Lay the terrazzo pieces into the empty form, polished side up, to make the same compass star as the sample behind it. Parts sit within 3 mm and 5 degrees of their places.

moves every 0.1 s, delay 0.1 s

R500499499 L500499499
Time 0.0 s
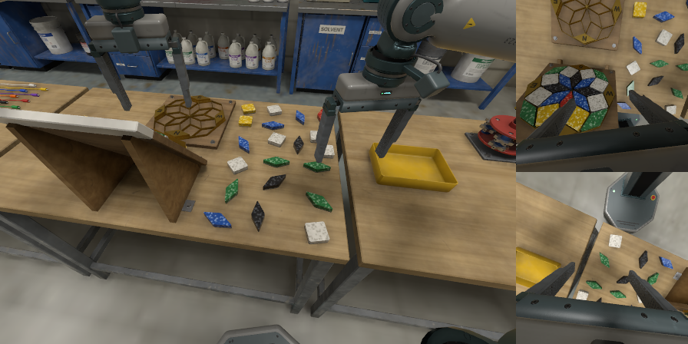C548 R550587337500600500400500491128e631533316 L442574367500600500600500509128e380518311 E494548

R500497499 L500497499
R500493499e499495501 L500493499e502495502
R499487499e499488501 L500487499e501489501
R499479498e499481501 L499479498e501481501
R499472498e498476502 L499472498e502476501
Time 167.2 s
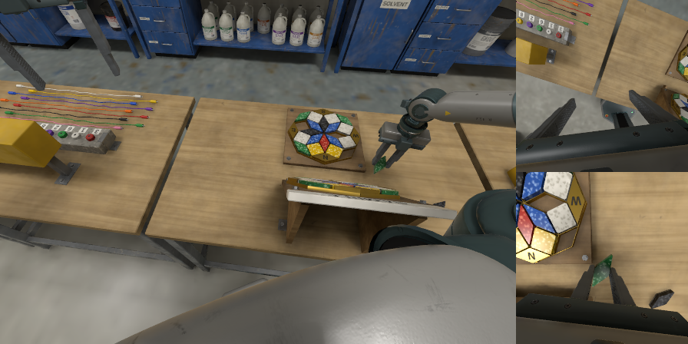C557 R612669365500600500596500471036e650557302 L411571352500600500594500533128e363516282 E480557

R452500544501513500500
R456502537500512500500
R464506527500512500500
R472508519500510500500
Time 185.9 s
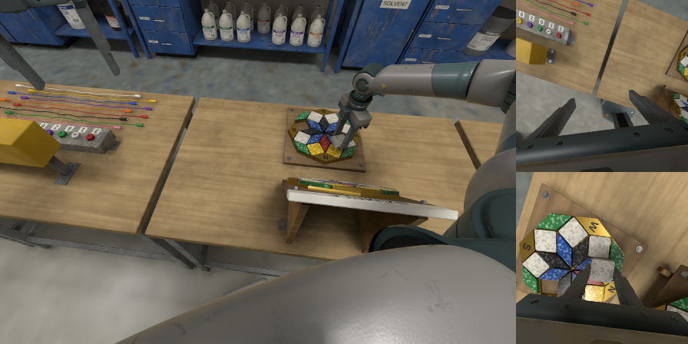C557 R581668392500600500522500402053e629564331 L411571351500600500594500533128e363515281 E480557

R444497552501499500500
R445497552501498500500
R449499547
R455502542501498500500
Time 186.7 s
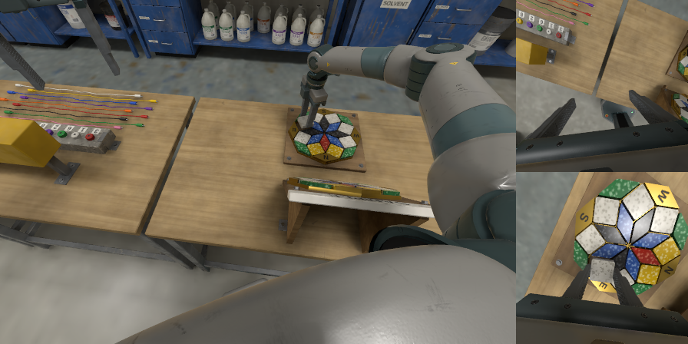C557 R552670421500600500525500403053e594571353 L411571351500600500594500533128e364515281 E480557

hold
hold
hold
hold
R500503499
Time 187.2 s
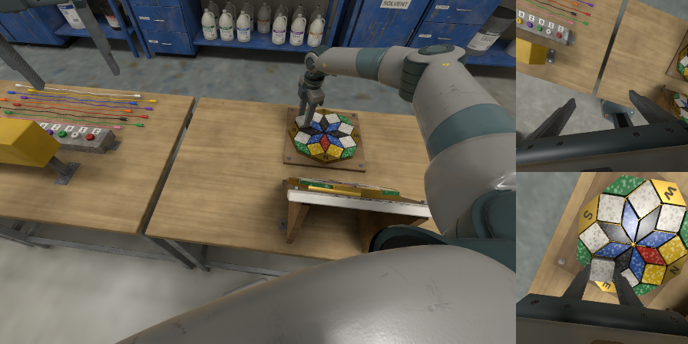C557 R550671423499600500525501403053e591572354 L411571351500600500594500533128e363515281 E480557

R500508499
R500511499
R500511499
R500508499
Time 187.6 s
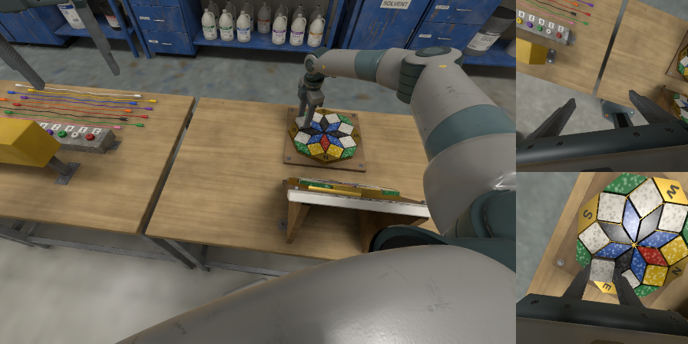C557 R550673423499600500525500403053e590573354 L411571351500600500594500533128e364515281 E480557

R500505499500500500510
R500502499500500500507
hold
hold
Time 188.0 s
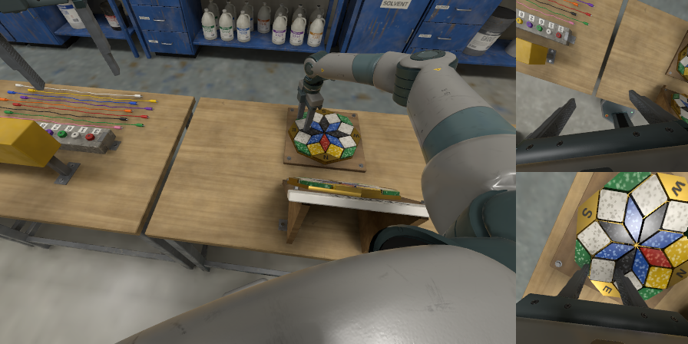C557 R550676423499600500525500403061e589575354 L411571351500600500594500533128e364515281 E480557

R500497498
R500490498
R500481498
R500470498
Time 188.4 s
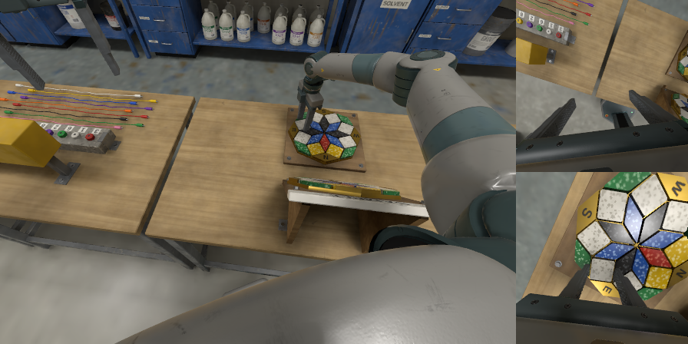C557 R550676423499600500525500403060e589575354 L411571351500600500594500533128e364515281 E480557

R500460497500500500540
R500447495500500500540
R500438493500500500540
R500441493500500500528e512468500
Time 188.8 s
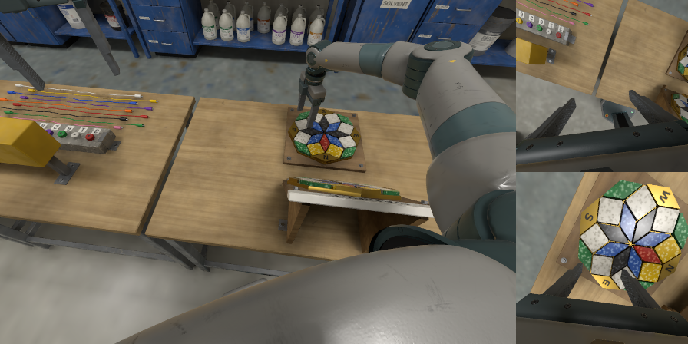C557 R550665423499600500525501403100e593569354 L411571351500600500594500533128e364515281 E480557

R500452493
R500470495
R500484497
hold
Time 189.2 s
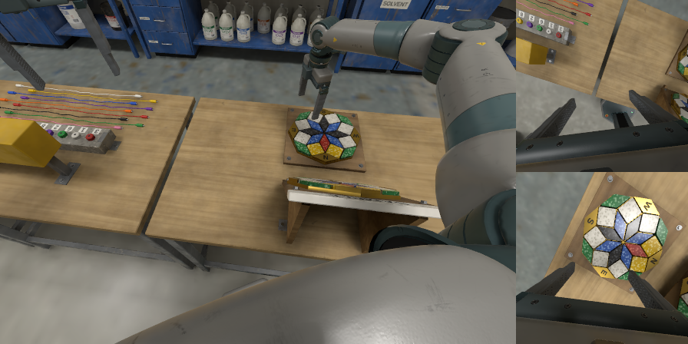C557 R550649421499600501525501403128e598560353 L411571351500600500594500533128e364515281 E480557

hold
hold
hold
hold
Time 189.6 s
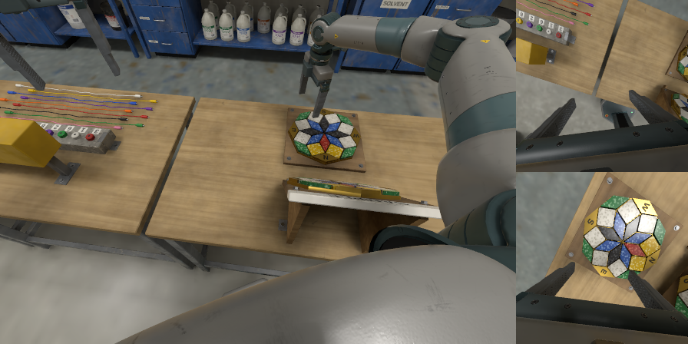C557 R550648421499600500525500403128e598559353 L411571351500600500594500533128e364515281 E480557

hold
hold
hold
hold
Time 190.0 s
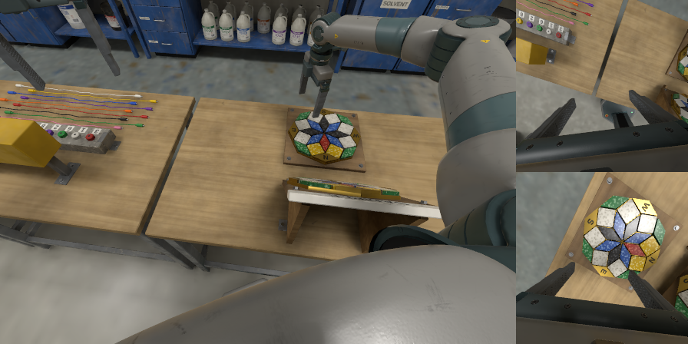C557 R550648421499600500525500403128e598559353 L411571351500600500594500533128e364515281 E480557

hold
hold
hold
hold
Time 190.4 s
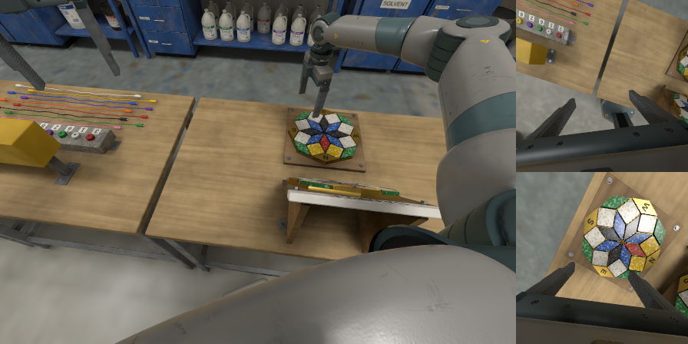C557 R550648421499600500525500403128e598559353 L411571351500600500594500533128e364515281 E480557

done
